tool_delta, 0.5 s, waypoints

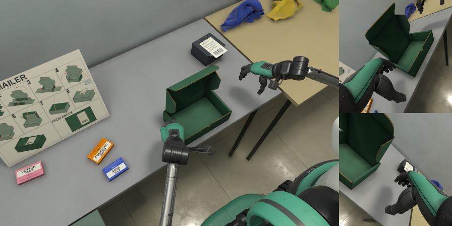R 349 850 663, -7 100 5, -69 -8 72, 78, tips 15 0 125, 21 93 125, 4 93 125, -12 94 122, -27 92 108. L 45 863 411, 1 99 12, 3 12 -99, 84, tips 15 3 125, 21 -96 125, 4 -97 126, -13 -97 121, -27 -96 107. Base. Camera 1777, 2 85 52, 100 -2 0

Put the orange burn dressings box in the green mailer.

R500501501500500500499t500500500i500500500m500500500r500500500l499503499 L335501522494494434501t500500500i500500500m500500500r500500500l500499500 B500500500
